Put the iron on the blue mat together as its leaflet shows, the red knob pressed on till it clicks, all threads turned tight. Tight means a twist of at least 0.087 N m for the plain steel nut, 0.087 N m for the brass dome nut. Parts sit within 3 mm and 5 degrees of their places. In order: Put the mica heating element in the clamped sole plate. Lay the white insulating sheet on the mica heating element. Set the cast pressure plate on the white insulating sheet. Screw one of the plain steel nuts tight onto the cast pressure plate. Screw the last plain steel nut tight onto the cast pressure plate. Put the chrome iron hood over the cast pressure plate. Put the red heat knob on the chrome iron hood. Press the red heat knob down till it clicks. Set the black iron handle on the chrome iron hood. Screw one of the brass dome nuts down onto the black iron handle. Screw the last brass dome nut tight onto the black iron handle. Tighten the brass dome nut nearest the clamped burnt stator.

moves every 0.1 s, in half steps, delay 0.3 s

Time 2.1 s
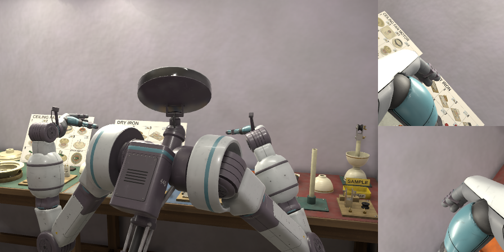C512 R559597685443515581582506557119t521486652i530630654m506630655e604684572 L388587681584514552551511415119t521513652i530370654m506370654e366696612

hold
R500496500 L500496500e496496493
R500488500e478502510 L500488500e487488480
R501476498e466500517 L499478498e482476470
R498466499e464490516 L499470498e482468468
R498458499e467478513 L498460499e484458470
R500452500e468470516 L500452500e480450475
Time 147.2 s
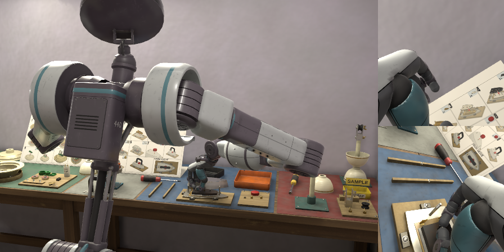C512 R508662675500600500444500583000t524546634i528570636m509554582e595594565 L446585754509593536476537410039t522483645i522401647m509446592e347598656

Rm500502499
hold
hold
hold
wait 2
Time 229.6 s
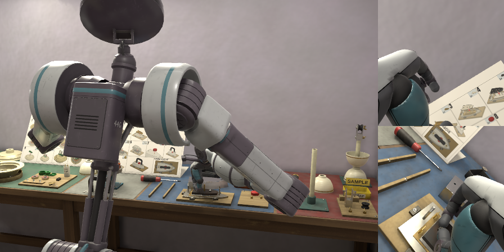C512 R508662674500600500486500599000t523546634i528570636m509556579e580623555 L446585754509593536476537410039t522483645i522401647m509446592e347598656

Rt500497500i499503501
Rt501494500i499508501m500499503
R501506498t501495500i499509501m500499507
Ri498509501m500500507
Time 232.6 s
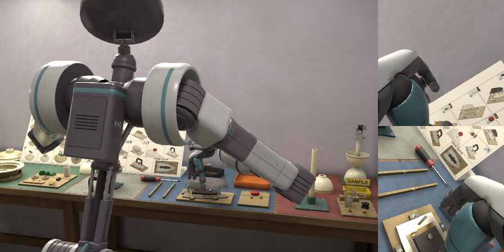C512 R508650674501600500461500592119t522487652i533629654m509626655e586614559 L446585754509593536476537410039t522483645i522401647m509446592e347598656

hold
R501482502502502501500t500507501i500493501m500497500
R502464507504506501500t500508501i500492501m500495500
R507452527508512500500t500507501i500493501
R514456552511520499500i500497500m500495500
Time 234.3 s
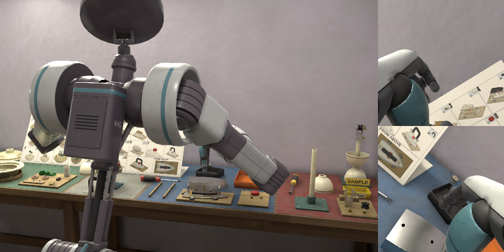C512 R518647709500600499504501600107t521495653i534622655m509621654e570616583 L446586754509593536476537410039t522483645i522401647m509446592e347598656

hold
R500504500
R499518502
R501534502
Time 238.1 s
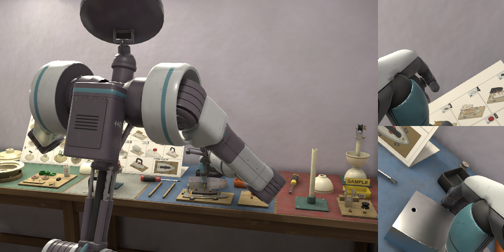C512 R518663710500600500505500600080t521507653i534608655m509605655e568621580 L446586754509593536476537410039t522483645i522401647m509446592e347598656

R495418459508506500500
R494440429511510499500
R490470407509512498500
R489492397504512501500
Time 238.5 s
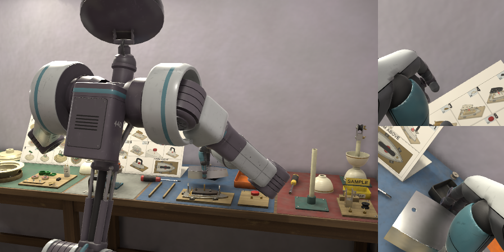C512 R518647708501600504507496600080t521507653i534608655m509605655e572617579 L446586754509593536476537410039t522483645i522401647m509446592e347598656

R488500399498512501500e522512440
R489508405489512501500e518506453
R491514418485510502500e510506465
R493524446485508502500e502508480
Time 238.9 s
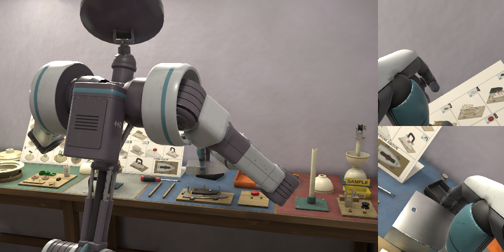C512 R516641685501600509517490598080t521507653i534608655m509605655e578621564 L446585754509593536476537410039t522483645i522401647m509446592e347598656

R496532472487506502500
R498522491
hold
hold
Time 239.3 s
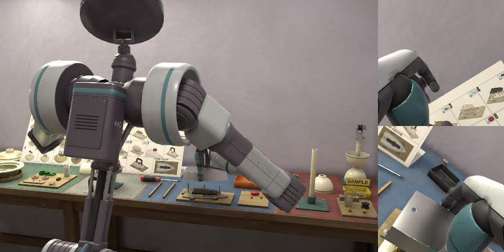C512 R514644673500600502523498597080t521507653i534608655m509605655e578622559 L446585754509593536476537410039t522483645i522401647m509446592e347598656

hold
R499514498
R499528498501502498500
R499536498
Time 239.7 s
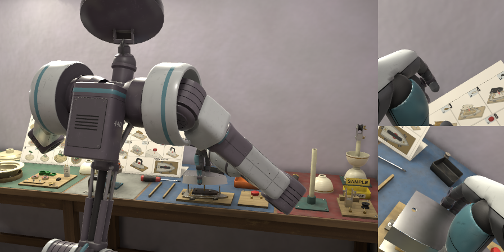C512 R514646672500600499523501597080t521507653i534608655m509605655e578623559 L446585754509593536476537410039t522483645i522401647m509446592e347598656

R500534500
R500532500
R500528500502500501500
R500516500
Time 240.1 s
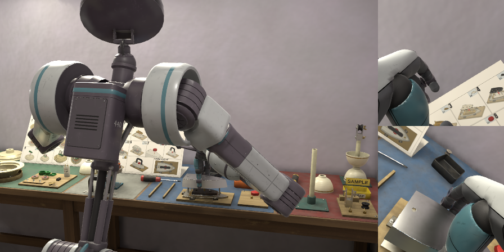C512 R514653672500600499524501597080t521507653i534608655m509605655e577625557 L446585754509593536476537410039t522483645i522401647m509446592e347598656

Rt502525499
R500498500
hold
hold
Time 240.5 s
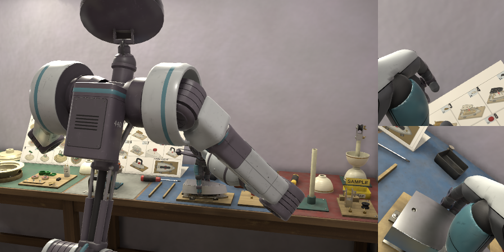C512 R514657672500600500524500597080t521507653i534608655m509605655e576626555 L446585754509593536476537410039t522483645i522401647m509446592e347598656

hold
R500500500
R499504502
R500508500
R500510500
R500512500
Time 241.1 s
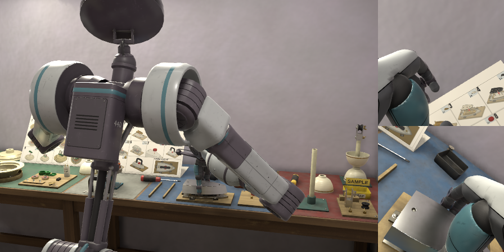C512 R514658672500600500524500597080t522507653i534608655m509605655e576626555 L446585754509593536476537410039t522483645i522401647m509446592e347598656

R498512499
R498510499
R499510498
R499510498e505498497
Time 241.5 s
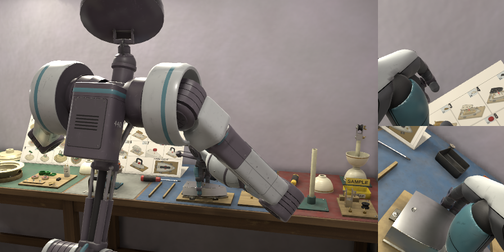C512 R514660672500600500524500597080t522507653i534608655m509605654e576627554 L446586754509593536476537410039t522483645i522401647m509446592e347598656

R500498500e500500500
hold
hold
hold
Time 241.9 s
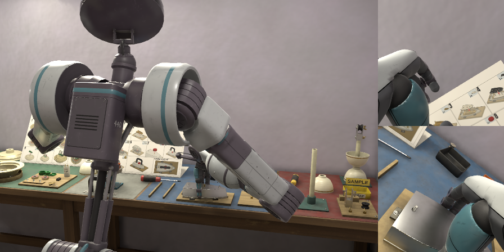C512 R514661672500600500524500597080t522507653i534608655m509605654e576627554 L446585754509593536476537410039t522483645i522401647m509446592e347598656

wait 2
Rt502524499i499488500m499489499
R498500499t501511500i500494500m500495499
Rt500499500i500501500m501500500
Rm500501500
Ri500501500
Rt501500500m500501500
Rt500499500i500501500m500501500
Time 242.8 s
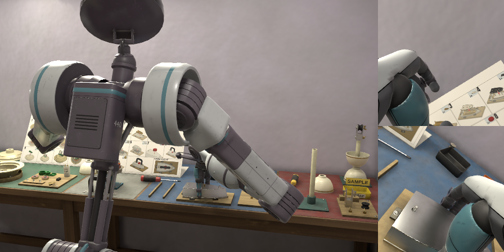C512 R514661672500600500524500597084t521505653i534610655m509607655e575628554 L446585754509593536476537410039t522483645i522401647m509446592e347598656

Rt500495500i500505500m500506500
Rt500490500i500510500m500513500
Rt500493500i500508500m500510500
Rt500497500i500503500
Rt500501500
hold
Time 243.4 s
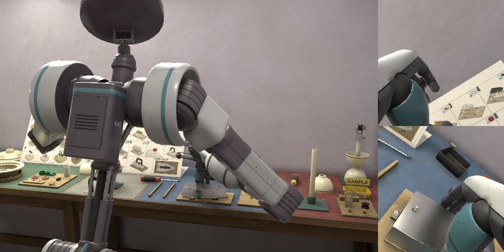C512 R514661672500600500524500597102t521496653i534619655m509619655e575628554 L446585754509593536476537410039t522483645i522401647m509446592e347598656

R500490500
R500474500m500499500
R500456500
R502444501
R501444502
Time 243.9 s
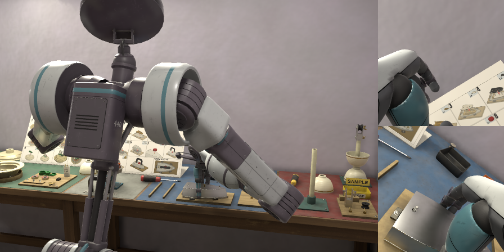C512 R514659672500600500524500597101t521497653i534618655m509619655e575627555 L446585754509593536476537410039t522483645i522401647m509446592e347598656

R500456500
R500474500
hold
hold
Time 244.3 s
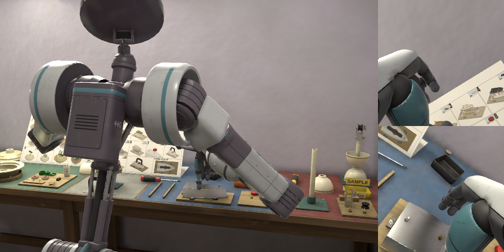C512 R514648672500600500524500597100t521497653i534618655m509618655e577625558 L446585754509593536476537410039t522483645i522401647m509446592e347598656

hold
R500496500
R507482498506506500500t500503500i500497500m500497500e507494496
R517468499515512498500t500507500i500493500m500493500
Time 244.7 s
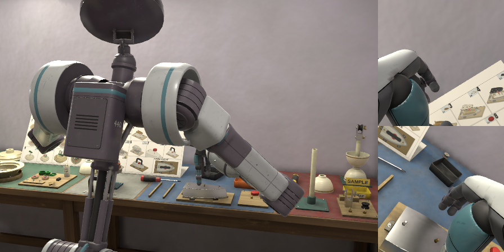C512 R514646672500600500524500597100t521497653i534618655m509618655e577624559 L446585754509593536476537410039t522483645i522401647m509446592e347598656

R548470500518520497500t500510500i500490500m500490500
R577480500518528497500t500511500i500489500m500489500
R595488503518532497500t500511500i500489500m500489500
R601492505517532499500t500510500i500489500m500489500e524490455
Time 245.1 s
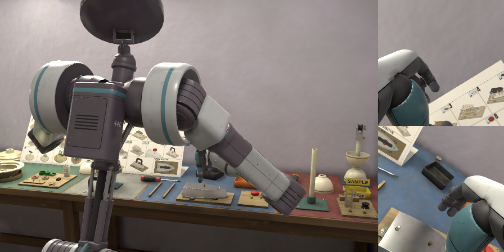C512 R519641673502600509533491594088t521504653i534612655m509612655e579623556 L446585754509593536476537410039t522483645i522401647m509446592e347598656

R605494506513532500500t500510500i500495500m500495500e523486463
R605498506506532502500t500502500i500495500m500495500e518488474
R604502508499532504500t500502500i500497500e511490491
R605506510492532506500t500498500i500499500m500499500e508488502
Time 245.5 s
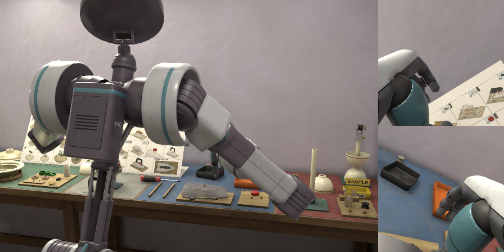C512 R541638674506598519554481582063t521516653i534599655m509599655e584621546 L446585754509593536476537410039t522483645i522401647m509446592e347598656

R603512512488532507500t500510499i500495500m500495499e504488514
R597518512486532506500t500501500i500499500m500499500e501490523
R575534508484526506500t500503500i500498500m500498500
R549546504484520506500t500498500i500501500m500501500
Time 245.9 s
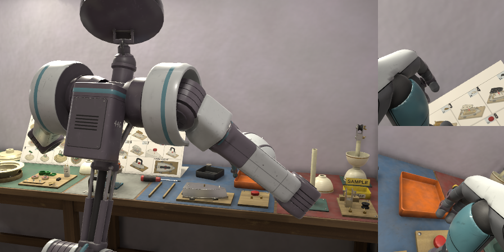C512 R563640675504599514573487567059t522518653i534597655m509597655e586619546 L446585754509593536476537410039t522483645i522401647m509446592e347598656

R526548504488514505500i500501500m500501500
R510542503491510503500
R502526501
hold
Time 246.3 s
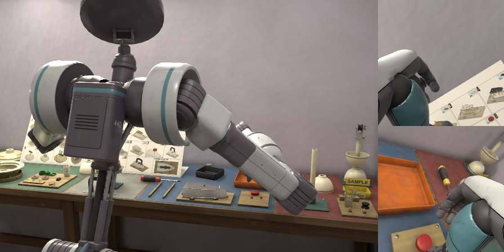C512 R576650676500600501584500555055t521520653i534596655m509596654e584620550 L446585754509593536476537410039t522483645i522401647m509446592e347598656

hold
hold
R497518503
R496534505
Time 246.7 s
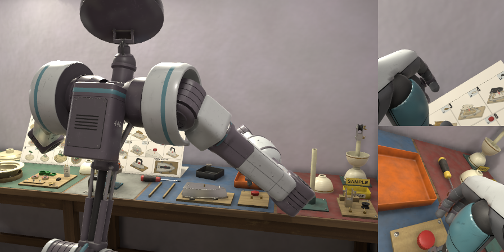C512 R576652676500600500584500554056t521520653i534596655m509596654e583621551 L446585754509593536476537410039t522483645i522401647m509446592e347598656

R494544505
R496544505e493510496
R498542501e495508494
R500532500e495506494
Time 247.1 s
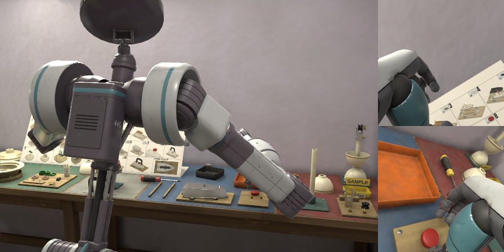C512 R575659677500600500584500554056t521520653i534596655m509596654e581623551 L446585754509593536476537410039t522483645i522401647m509446592e347598656

R500518500
hold
hold
Rt500501500i500498500m500498500
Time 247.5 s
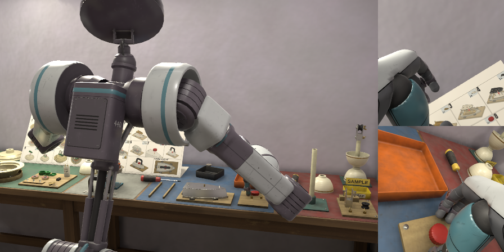C512 R575664677500600500584500554055t521520653i533595655m509596654e580624550 L446585754509593536476537410039t522483645i522401647m509446592e347598656

Rt500505500i500495500m500495500
hold
Ri500495500m500495500
Rt500504500i500495500m500495500
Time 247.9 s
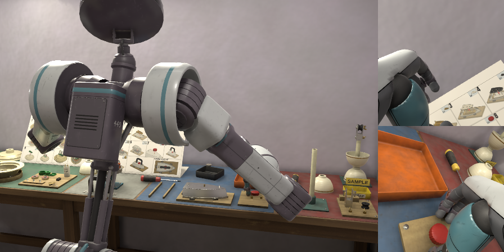C512 R575664677500600500584500554054t521520653i533595655m509594654e580624550 L446585754509593536476537410039t522483645i522401647m509446592e347598656

Rt500504500i500495500m500495500
Rt500504500i500494500m500495500
R501508498t500505500i500494500m500495500
Rt500505500i500494500m500495500
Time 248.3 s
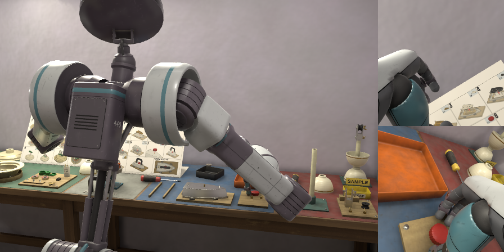C512 R575664677500600501584500554046t521523653i534591655m509587654e580624550 L446585754509593536476537410039t522483645i522401647m509446592e347598656

Rt500505500i500493500m500495500
Rt500506500i500493499m500495500
Rt500506500i500492499m500495500
Rt500501500i500493500m501500500
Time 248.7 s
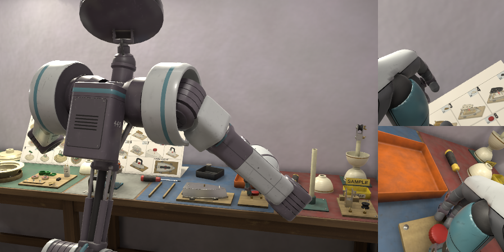C512 R575664677500600501584500554038t521526654i534588655m509582654e580624550 L446585754509593536476537410039t522483645i522401647m509446592e347598656

Ri500495500
Ri500495500m500500499
Rt500507499i499499499m499496499
Rt501514497i499496498m499493498
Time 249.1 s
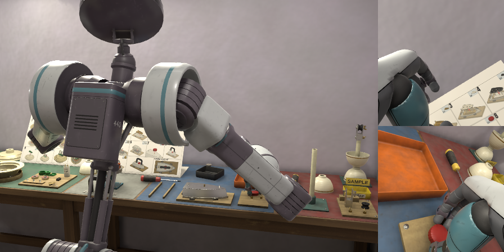C512 R575664677500600500584500554033t521527654i534580655m510581655e580624550 L446585754509593536476537410039t522483645i522401647m509446592e347598656

Rt501520496i499494498m499491498
Rt502520496i499493498m500492497
hold
Ri499493498
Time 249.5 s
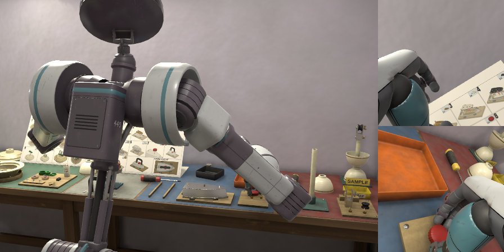C512 R574664677499600500584501554030t521529653i534579654m509579655e580624550 L446585754509593536476537410039t522483645i522401647m509446592e347598656

Rt501519496
hold
R502506501
R502492501501500498500
R502472501
R502444501505498497500
R496426499507496496500
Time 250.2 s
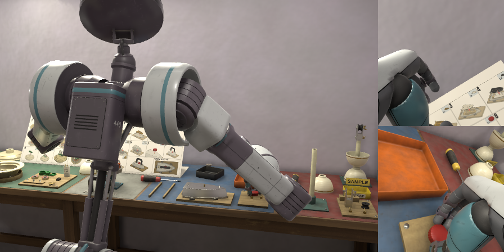C512 R574663677499600500584501554029t522530653i534579654m509579654e580624550 L446585754509593536476537410039t522483645i522401647m509446592e347598656

R476422495510494495500e518482497
R454426493512490493500
R430450490514484494500
R409474490514482494500
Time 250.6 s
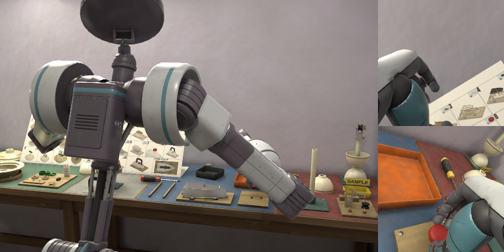C512 R574651677502600504583496556029t522530653i534579654m509579654e583621550 L446585754509593536476537410039t522483645i522401647m509446592e347598656

R400490487512482495500
R399494489509482497500e485516500
R401500489503480497500
R403504490496480499500
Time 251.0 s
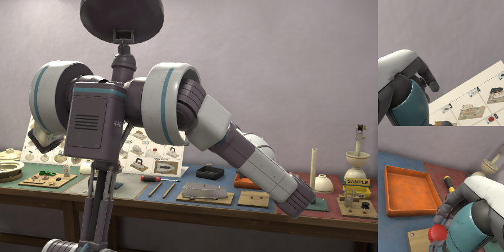C512 R558641675506599515576486564029t522530653i534579654m509579654e581623548 L446585754509593536476537410039t522483645i522401647m509446592e347598656

R402508492489482501500
R404510494486482504500e470514543
R410512494484482506500
R423516494482484505500
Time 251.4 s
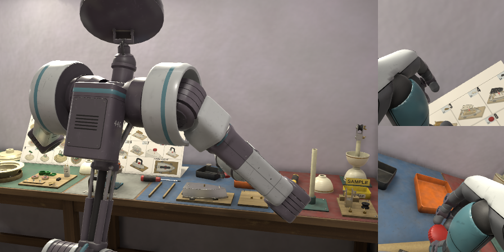C512 R536641673506598517566483574029t522530653i534579654m509579654e576627552 L446585754509593536476537410039t522483645i522401647m509446592e347598656

R451522498482488505500
R477526501484490504500
R493520502
hold
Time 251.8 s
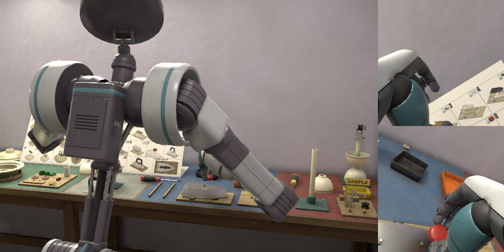C512 R517645671501600504556496583029t522530653i534579654m509579654e570630561 L446585754509593536476537410039t522483645i522401647m509446592e347598656

hold
R501500498
hold
R502504501
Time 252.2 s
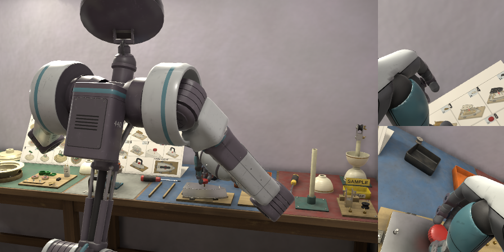C512 R516648672500600500554499584029t522530653i534579654m509579654e570630561 L446585754509593536476537410039t522483645i522401647m509446592e347598656

R502506501
R502510501
R500512500
R500512500
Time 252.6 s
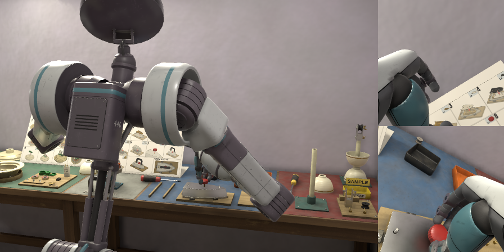C512 R516648672500600500554500584029t522530653i534579654m509579654e570630561 L446585754509593536476537410039t522483645i522401647m509446592e347598656

R500510500
R500512500
R500514500
hold
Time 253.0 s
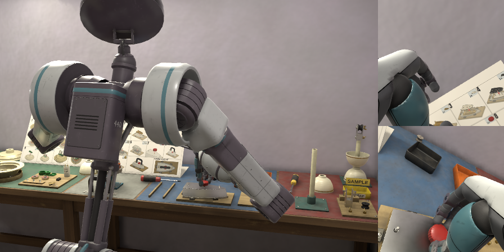C512 R517650672500600500554499584029t522530653i534579654m509580654e569631560 L446585754509593536476537410039t522483645i522401647m509446592e347598656

hold
hold
hold
Rt500509498i499496499m500495499
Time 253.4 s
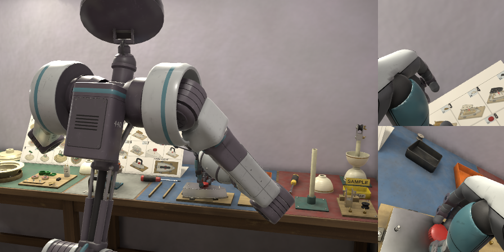C512 R517652672500600500554499584029t522530653i534579654m509580654e569631559 L446585754509593536476537410039t522483645i522401647m509446592e347598656

Rt500501500i500500501m500499500
Rt500499500i500501500m500501500
hold
Rt500499499i500501499m500501499
Rt500499500i500501500m500501500
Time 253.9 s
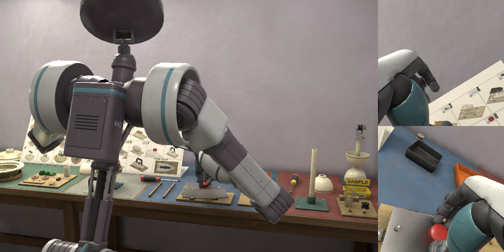C512 R517652672500600500554499584032t522528654i534581655m509581655e569631560 L446585754509593536476537410039t522483645i522401647m509446592e347598656

Rt500495500i500505500m500505500
Rt500495500i500510500m500510500
Rt500497500i500508500m500508500
Rt500501500i500504500m500504500
hold
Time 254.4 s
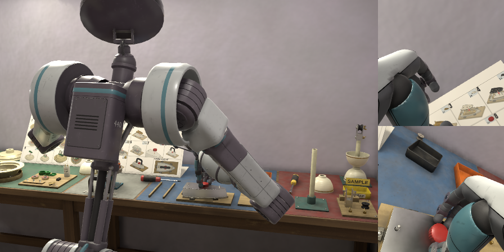C512 R517652672500600500554500584041t521525653i534586655m509586655e569631559 L446585754509593536476537410039t522483645i522401647m509446592e347598656

Rt500502500m500499500
R500496500
R498486499e506492508
R498480499498500501500
R498478499
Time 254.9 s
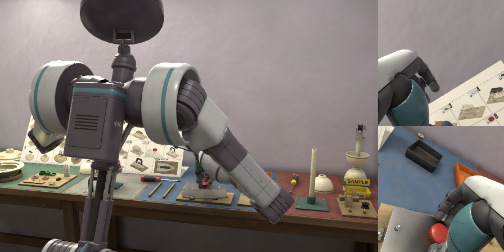C512 R517652672500600500554500584044t521526653i534590655m509590655e569631559 L446585754509593536476537410039t522483645i522401647m509446592e347598656

R498484499
hold
hold
Rt500502500i500498500m500498500
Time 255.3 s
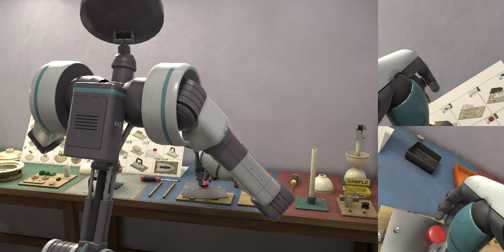C512 R516648671500600499554501584044t521526653i534590655m509590655e570629562 L446585754509593536476537410039t522483645i522401647m509446592e347598656

Rt500505500i500495500m500495500
Rt500508500i500492500m500491500
Rt500511500i500490500m500489500
Rt500511500i500489500m500489500
Rt500506500i499495500m500495500
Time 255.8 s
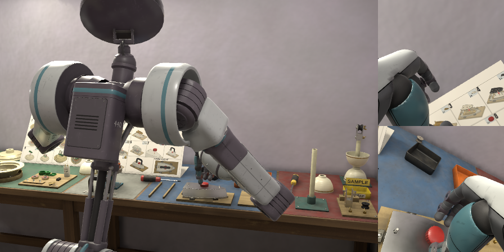C512 R516648671500600499554501584035t522530653i534585655m509585655e570629562 L446585754509593536476537410039t522483645i522401647m509446592e347598656

Rt500503500i499495500m500496500
Rt500502499m500498499
Rt501512496i499493498m499493497
Rt500502500i500499500m500499500
